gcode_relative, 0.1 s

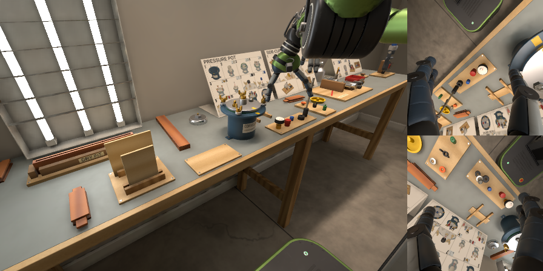R 462 -336 242, 0 0 -100, -74 67 0, 126, tips 0 -80 142, 12 79 144, -12 79 144. L 380 -107 181, -16 -14 -98, 75 62 -21, 126, tips 0 70 147, 12 -74 147, -12 -74 147. Base. Camera -44 535 428, 73 -46 -50, -55 -83 -4

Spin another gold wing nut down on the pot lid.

T2 G91 G1 X6.7 Y2.0 Z-0.1
T2 M100 (thumb) 0.0 1.3 -0.6
